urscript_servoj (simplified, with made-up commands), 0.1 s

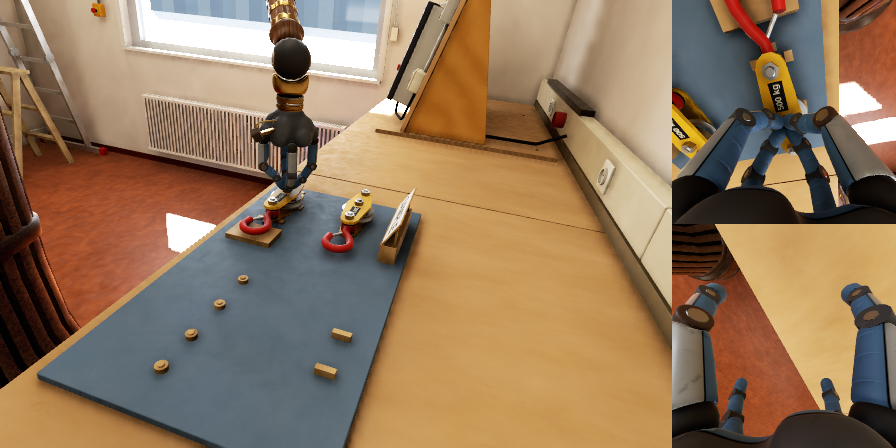R joints 1 98 85 119 81 90 139, 352 -671 1252, 1 -1 -100, 17 -99 1, 195, tips 0 -110 179, 109 0 179, 0 109 179, -109 0 179. L joints 53 106 -123 122 -94 55 -93, 550 290 1032, 0 2 -100, -93 -37 0, 5, tips 0 11 174, 11 -1 174, -5 -13 175, -14 1 175. Torso joints 484. Base. Camera 771 -603 1416, -9 88 -47, 99 15 8
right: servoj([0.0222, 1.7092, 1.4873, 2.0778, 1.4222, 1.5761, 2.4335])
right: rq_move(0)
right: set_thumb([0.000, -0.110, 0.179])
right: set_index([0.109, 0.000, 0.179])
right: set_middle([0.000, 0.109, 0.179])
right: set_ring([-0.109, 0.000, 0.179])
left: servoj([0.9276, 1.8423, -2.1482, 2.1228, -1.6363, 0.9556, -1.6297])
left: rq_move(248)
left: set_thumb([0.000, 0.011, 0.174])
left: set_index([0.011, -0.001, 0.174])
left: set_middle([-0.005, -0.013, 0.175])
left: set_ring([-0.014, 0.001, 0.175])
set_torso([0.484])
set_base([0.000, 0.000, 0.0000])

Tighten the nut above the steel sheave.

right: servoj([0.0197, 1.7097, 1.4852, 2.0763, 1.4202, 1.5770, 2.4373])
left: servoj([0.9190, 1.8265, -2.1702, 2.1095, -1.6473, 0.9413, -1.7707])
left: rq_move(254)
left: set_thumb([0.000, -0.001, 0.167])
left: set_index([-0.009, 0.000, 0.160])
left: set_middle([0.000, 0.010, 0.160])
left: set_ring([0.009, 0.000, 0.160])
set_torso([0.483])
set_base([0.000, 0.000, 0.0004])
